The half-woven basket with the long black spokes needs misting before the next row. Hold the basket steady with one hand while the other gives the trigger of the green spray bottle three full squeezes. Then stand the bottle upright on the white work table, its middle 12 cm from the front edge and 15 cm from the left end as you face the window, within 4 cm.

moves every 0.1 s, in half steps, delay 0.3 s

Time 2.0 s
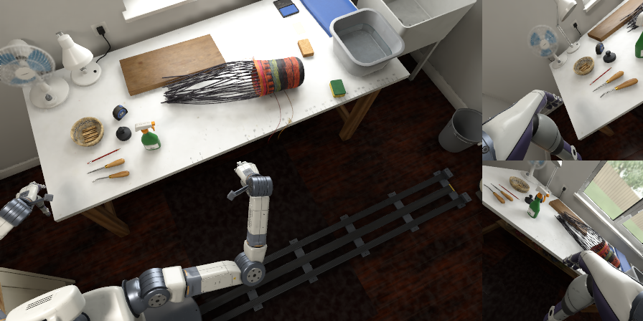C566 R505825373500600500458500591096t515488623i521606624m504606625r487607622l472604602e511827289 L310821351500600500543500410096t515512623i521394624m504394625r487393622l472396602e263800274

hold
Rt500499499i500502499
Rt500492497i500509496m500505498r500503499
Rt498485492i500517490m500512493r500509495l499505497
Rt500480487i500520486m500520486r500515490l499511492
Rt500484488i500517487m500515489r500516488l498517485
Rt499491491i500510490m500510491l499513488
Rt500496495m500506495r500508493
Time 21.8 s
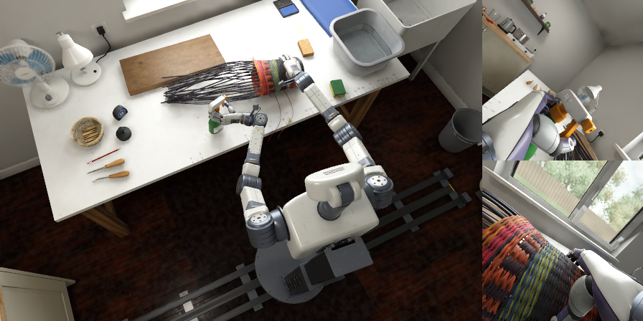C566 R556860538481590539477457587096t514467610i521620615m504620617r487617615l471611598e619836431 L471843476431500572571514569048t516487625i520423626m504424625r488423622l473407608e511857379

Lt501488498i501506499m500503500l499503501
Lt502479496i501511498m500505499l499504501
Lt503472493i500515497m500506498l499505502
Lt503477494l499504501
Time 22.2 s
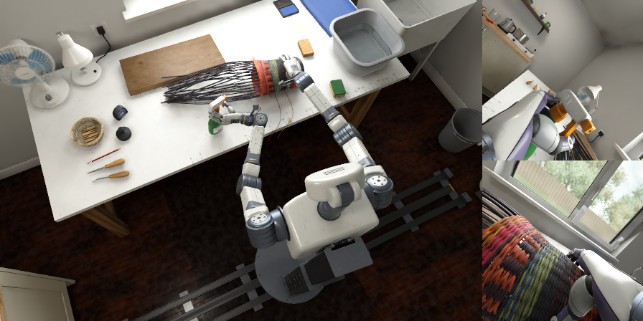C566 R556860538481590539477457587096t514467610i521620615m504620617r487617615l471611598e619836431 L471843476431500572571514569043t515483624i520425625m504425625r488428622l473408608e511857379

Lt503481495i500516497m500506499r500504500l500504501
Lt502486496i501515497m500505500r500505500l500502500
Li501515497m500504500l500501500
Lt503485496i500516497m500503500r500503500l499501500
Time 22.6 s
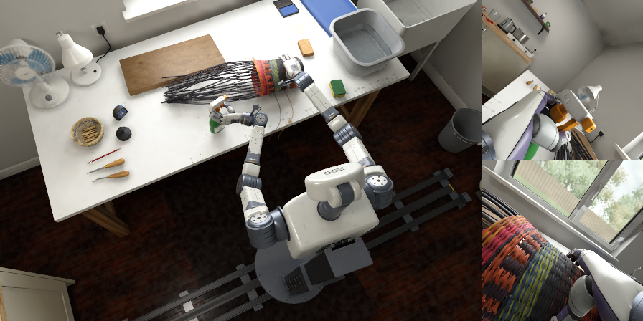C566 R556860538481590539477457587096t514467610i521620615m504620617r487617615l471611598e619836431 L471843476431500572571514569021t515467621i520430624m504431623r488428622l473413610e511857379

hold
Lt502492498i500508498m500501500l500501500
Lt500499500i501500500m500499500r500499500l500499500
Lt500501500i501498500m500496500r500496500l500497500
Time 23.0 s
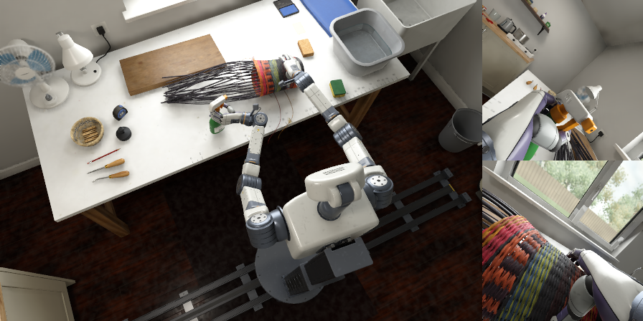C566 R556860538481590539477457587096t514467610i521620615m504620617r487617615l471611598e619836431 L471843476431500572571514569019t515468622i520431624m504437623r488434622l473415610e511857379

Lt500502500i500497500m500494500r500494500l501498500
Lt500499499m500494500r500494500l501500500
Ll500499500
Lt500495499i502501500
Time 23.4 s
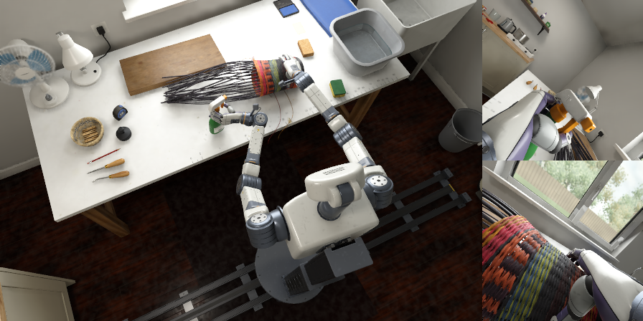C566 R556860538481590539477457587096t514467610i521620615m504620617r487617615l471611598e619836431 L471843476431500572571514569029t514475623i520426625m504435623r488432622l473410609e511857379

Lt499493499
Li502502499
Lt499492498
Lt499491498l499502501
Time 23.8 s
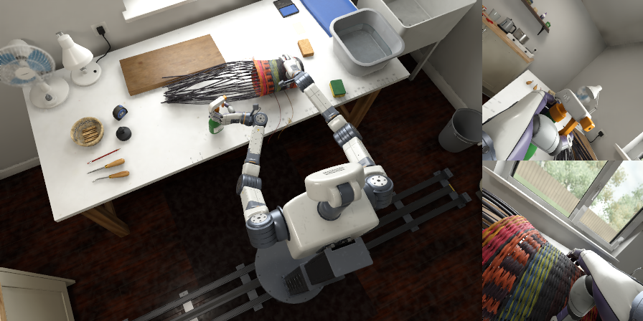C566 R556860538481590539477457587096t514467610i521620615m504620617r487617615l471611598e619836431 L471843476431500572571514569035t515478623i519425625m504430623r488427622l474408608e511857379

Li502502500
Lt499492499i502503500
Lt500492499
Lt500505502i501497501m500501502r499505500l499501500
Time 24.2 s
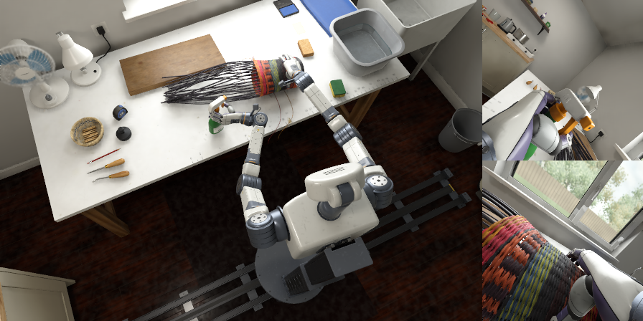C566 R556860538481590539477457587096t514467610i521620615m504620617r487617615l471611598e619836431 L471843476431500572571514569033t515475622i520425624m504430623r488427622l474408608e511857379

Lt500507502
Lt500505502r500505500l499500500
Lt500501501m500503501r500505500
Lm500504500r500505500
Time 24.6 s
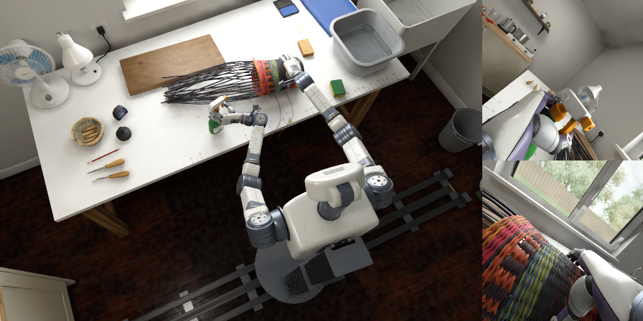C566 R556860538481590539477457587096t514467610i521620615m504620617r487617615l471611598e619836431 L471843476431500572571514569037t515479623i520424625m504430624r487429622l474408608e511857379

Lm500504500r500502500
Lm500505500r500500499
Lm500504500
Lm500505500
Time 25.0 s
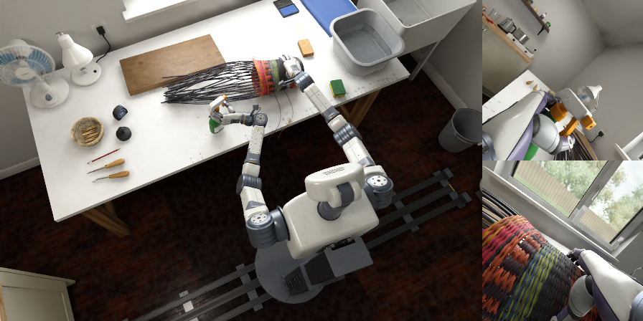C566 R556860538481590539477457587096t514467610i521620615m504620617r487617615l471611598e619836431 L471843476431500572571514569040t515483625i520423625m504434625r487434622l474409608e511857379

Lt500494499i501502500m500501499l499501500
Lt501482496i501508499m500503498r500501500l499502501
Lt502471493i501513498m500505497r500502500l499502501
Lt503471492i501514498m500506498r500503500
Lt503479494i501515497m500508498l500503501
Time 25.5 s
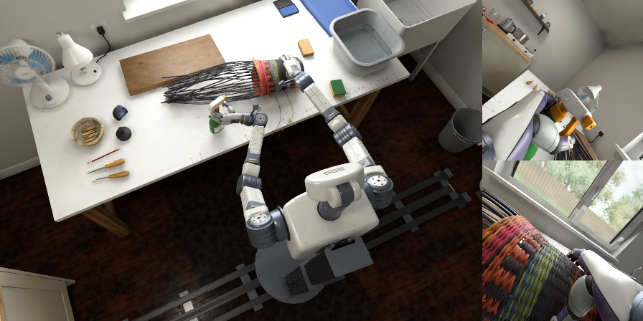C566 R556860538481590539477457587096t514467610i521620615m504620617r487617615l471611598e619836431 L471843476431500572571514569038t515483625i520423625m504437626r488433621l473408608e511857379

Li500516497m500508498r500503499l500501500
Lt503487496i500516496m501507498
Lt503485496r500502500l500498500
Lt501491498i500507499m500502500r500500501l500498500
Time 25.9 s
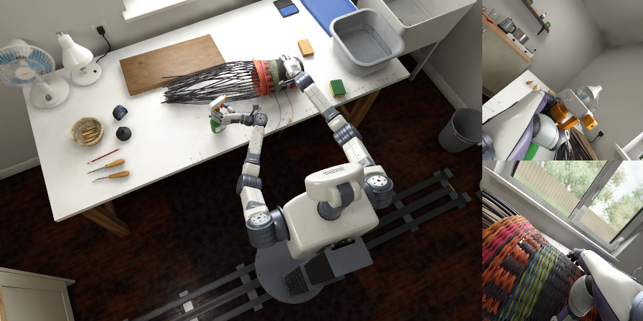C566 R556860538481590539477457587096t514467610i521620615m504620617r487617615l471611598e619836431 L471843476431500572571514569013t515464620i520430624m504443623r488436621l473411609e511857379

Lt500499499i500499500m499499500r500499500l500499500
Lt500500499i500497500m499497500r500496500l500499500
Lt500502500i500496500m500495500r500495500l500496499
Lt501505501i501493501m500491500r500489501l500495498
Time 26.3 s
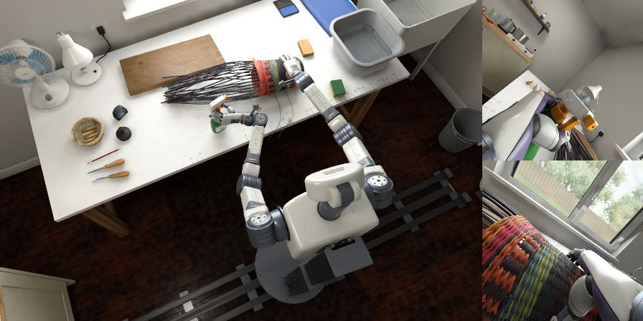C566 R556860538481590539477457587096t514467610i521620615m504620617r487617615l471611598e619836431 L471843476431500572571514569013t514467622i521432624m505446623r488438621l473411609e511857379

Lt501508502i501493501m500483501r500489501l500494498
Lt502509502i502494501m501481501l500494497
Lt502508501i502496500m501488501r500496500l500495498
Lt501505501m500497501
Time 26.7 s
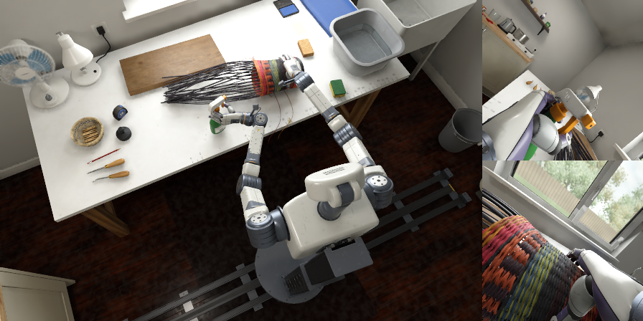C566 R556860538481590539477457587096t514467610i521620615m504620617r487617615l471611598e619836431 L471843476431500572571514569031t514476623i520424624m504438624r488432621l473407608e511857379

Lt500499500i502497500m500502500
Lt499496500l499498499
Lm500502500
Lt500498500l499500500
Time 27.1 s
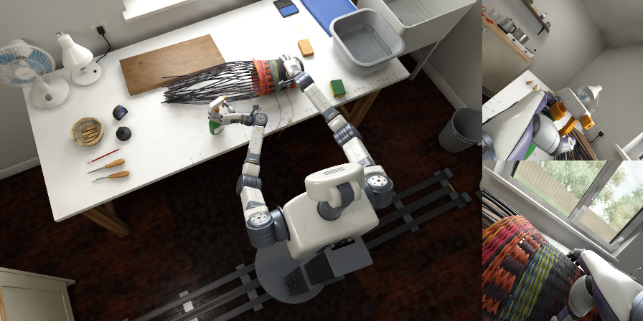C566 R556860538481590539477457587096t514467610i521620615m504620617r487617615l471611598e619836431 L471843476431500572571514569051t516486624i520419625m504421625r488423622l473402605e511857379

Li502498501
R500500500500500500500 Li503499500l499501500
hold
hold
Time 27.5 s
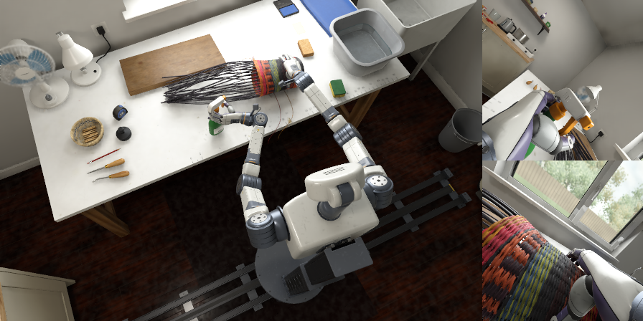C566 R556860538481590539477457587096t514467610i521620615m504620617r487617615l471611598e619836431 L471843476431500572571514569047t515483624i520418625m504424625r488423622l473401605e511857379

R500504500 L500498500l498499500
R500500500
hold
R500500500
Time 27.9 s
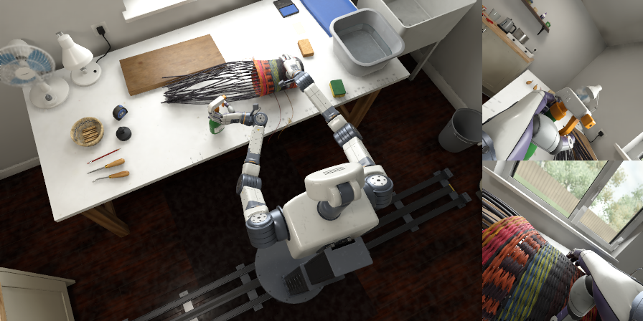C566 R556860538481590539477457587096t515467610i521619616m504619617r487616616l471611598e620837431 L471843476431500572571514569046t515483624i521419625m504424625r488423622l473404606e511857379

Li501499500
hold
R500500500
hold
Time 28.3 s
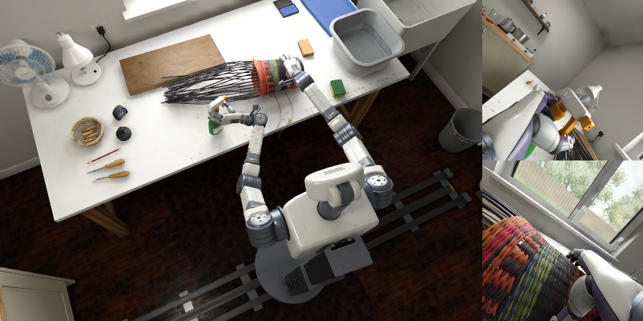C566 R556860538481590539477457587096t515468610i521618616m504618618r487616616l471611598e619836431 L471843476431500572571514569046t515483624i521419625m504424625r488423622l472402606e511857379

Ll499501501
Rt501502502i500499501
Rt501501501m500499500 L496496499t500496500i501499500m500505500r500505500l499500500
Rt500500499i500499500m500499500r500499500 L485494493i501500500l500499499e477500494
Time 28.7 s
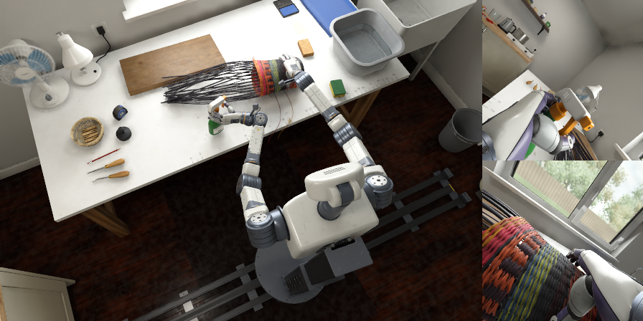C566 R556860538481590539477457587096t515468610i521618616m504618618r487616616l471611598e619836431 L471843476431500572571514569046t515483624i521419625m504424625r488423622l472402606e511857379

R501500499t500498497i500502498m500502498r500502499l500502499 L466492483i501500500m500505500r500505500l500498499e458504485
R503500494t500497497i500504497m500504497r500505497l500504497 L441486471500500500500t500502500m500505500r500505500l500497499e445512472
R503492489t500498498i500510492m500511492r500507495l501506495 L421480462500502497500m500505500r500505500l500496498
R507470482t500498498m500510492r500510492l498513487 L410476456m500505500r500499500
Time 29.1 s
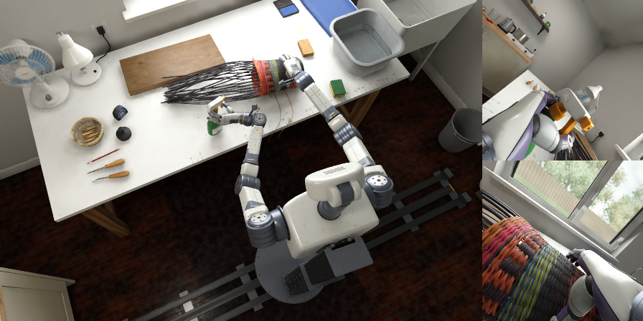C566 R556860538481590539477457587096t515467609i521618616m504618617r487616616l471611598e619836431 L469843475431500572571514569041t515480624i521419625m504428625r488428622l472401605e509857379

R510448476i500506495 L407476454i500499500m500505500r500498500
R514440475i500503498r500507494l498506493 L406478452500502500500m500505500
R513440473l499503496 L407480454t500499500i500501500m500500499r500501500l500501500
R514440475 L406484452501502499500t501494499i501503500m500500499
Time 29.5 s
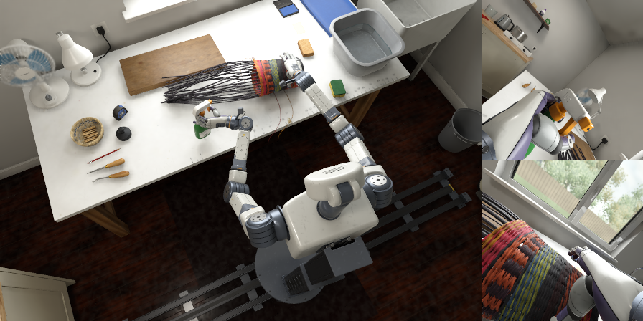C566 R557856535481590539477457587096t515464606i521628609m504629609r487625609l471621589e622838431 L452840467431501573572512568040t515482625i521420625m504434625r488430622l472398603e497860372

R513440476r500501499l500501499 L403490452l500501501
R512442475 L403492452t500494499l500501501
R510448476 L403496452500500500500m500501500r500502500
R509462483 L406496452501502499500t500497500l499500500
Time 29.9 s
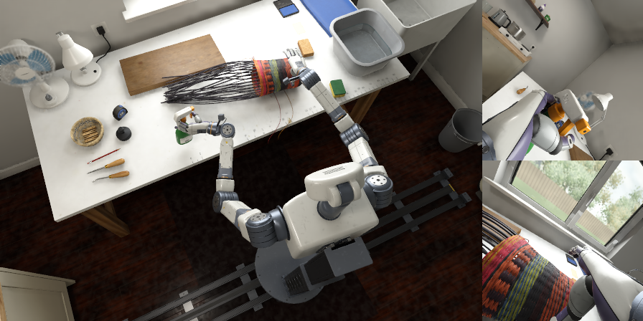C566 R560843530481590539477457587096t515464606i521630607m504630608r487630605l469625583e627837431 L432836457433500574573511567038t515481624i520422625m504435625r488429622l472400605e485862362

R506478492 L406498452l499500500
R504492496 L404498454500500497500e454486458
L404498454500500497500e455482460
L406498452e458482460
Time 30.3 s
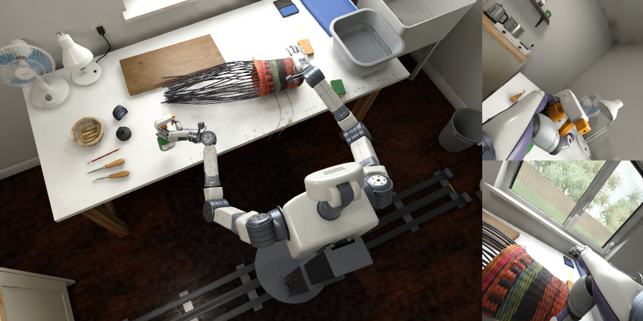C566 R561834526481590539477457587096t515464606i521630607m504630608r487631604l469625583e630836432 L411836448433500575574509566037t515481624i520422625m504436625r488430622l472401605e476861353

L404496451500502500500e461480463
L406496452e465478467
L406496452500502497500e480486480
L407496454e496498496
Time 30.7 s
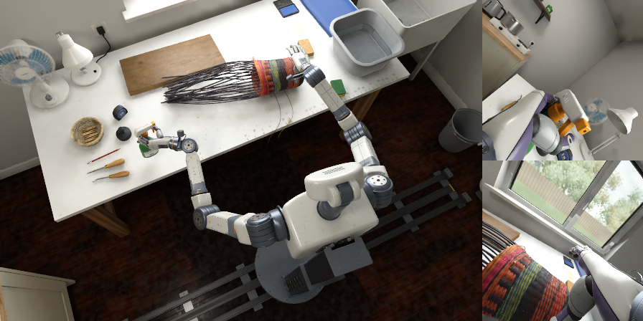C566 R562834526481590539477457587096t515464606i521630607m504630608r487631604l469625583e630835432 L391836438434500575575508566037t515481624i520423625m504436625r488430622l472401605e467858344

L407498454e500498506
L411498455500500500500e498494513
L424498462501502499500e496488513
L448496472e497490514
